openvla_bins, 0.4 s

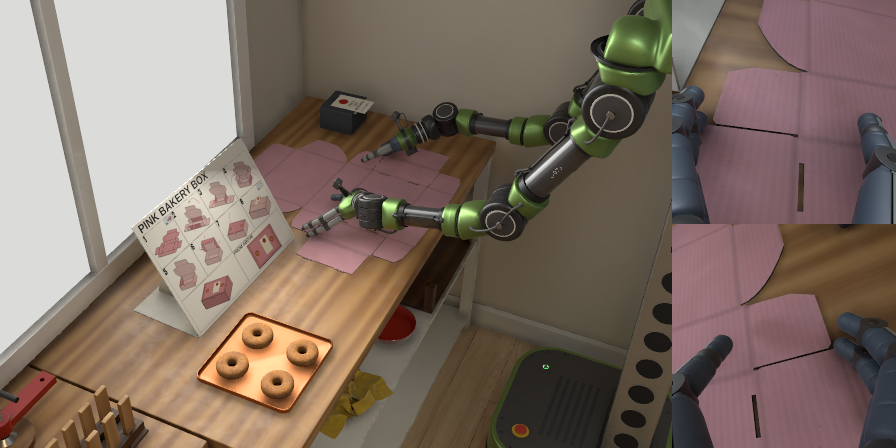R 119 -205 2535, -67 29 68, 60 -32 73, 89, tips 0 -54 145, 12 53 147, -12 51 147. L -36 -29 2315, -71 19 67, 46 -59 66, 126, tips 0 75 145, 12 -74 147, -12 -75 146. Base. Camera 1414, 0 -79 -61

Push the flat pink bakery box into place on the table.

161 142 110 127 125 126 182 128 128 128 128 128 128 128 128 128 165 143 109 128 126 125 255 128 128 128 128 128 128 128 129 129 128 128 128
